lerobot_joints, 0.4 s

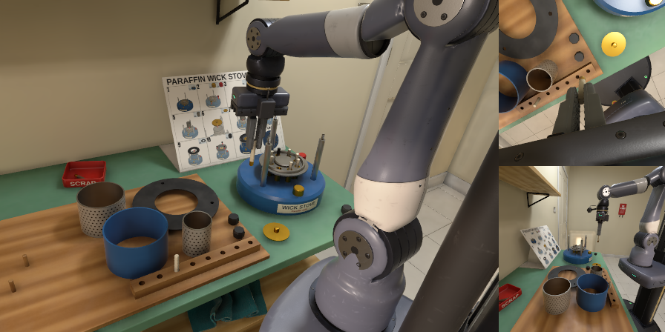R joints 12 6 99 1 74 20, 380 -63 277, 1 1 -100, -52 -85 -2, 9. Torso joints 497. Base. Camera -44 524 650, 51 -69 -51, -77 -64 10
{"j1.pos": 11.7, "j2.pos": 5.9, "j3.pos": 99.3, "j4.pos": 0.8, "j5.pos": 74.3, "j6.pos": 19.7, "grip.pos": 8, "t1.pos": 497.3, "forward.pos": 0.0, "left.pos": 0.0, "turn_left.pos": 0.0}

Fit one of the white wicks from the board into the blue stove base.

{"j1.pos": 24.7, "j2.pos": 13.0, "j3.pos": 89.1, "j4.pos": 0.1, "j5.pos": 77.5, "j6.pos": 20.9, "grip.pos": 5, "t1.pos": 497.3, "forward.pos": 0.0, "left.pos": 0.0, "turn_left.pos": 0.0}
